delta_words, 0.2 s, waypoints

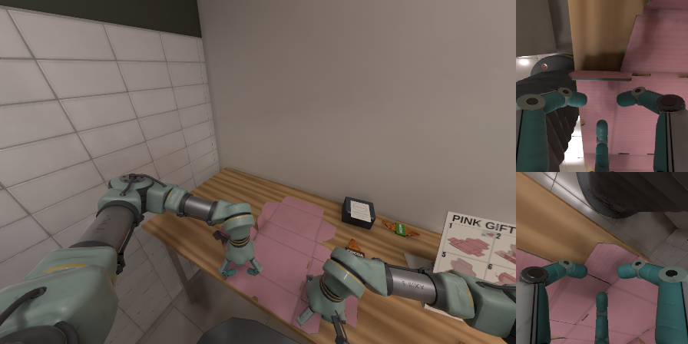R 156 598 212, -12 99 6, -89 -14 43, 46, tips 0 -31 133, 27 16 133, -27 15 133. L -55 582 325, -1 100 0, -3 0 100, 46, tips 0 31 133, 27 -16 132, -27 -15 133. Base. Camera 1427, 0 53 85, 100 0 0

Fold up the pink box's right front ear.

R right 4 up 1 near 9 cw 3 open 1t500500500i500500500m499501500 L right 2 down 24 near 4 cw 1 open 1t500500500i500500500m499500500 B500500500
